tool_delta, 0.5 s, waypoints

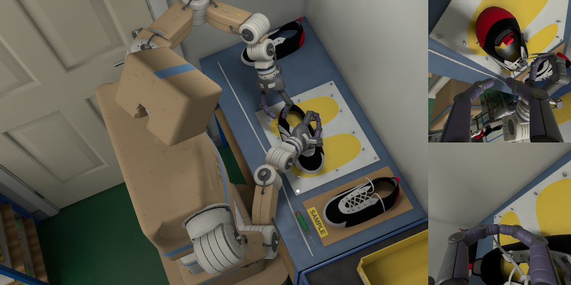R 154 1554 771, 59 38 72, 18 80 -57, 0, tips 0 -7 130, 0 6 131. L 23 1533 789, 19 82 -54, 91 -35 -22, 20, tips 0 19 146, 0 -18 146. Base. Camera 1660, -11 90 41, 99 12 0

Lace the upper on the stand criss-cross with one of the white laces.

R496501501499502504500t500505497i500492495 L500500500500500500501t500500500i500500500 B500500500
